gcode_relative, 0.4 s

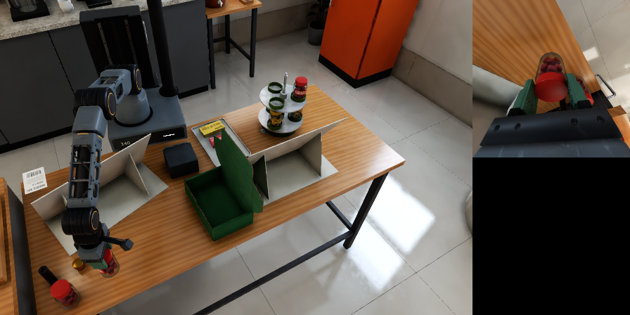R 650 -145 943, 0 0 -100, 97 -25 0, 51. Base. Camera 1212 97 1864, -66 20 -73, 28 96 0

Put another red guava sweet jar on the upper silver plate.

G91 G1 X-7.4 Y3.1 Z107.5 A0.1 B0.2 C9.8 S40.8
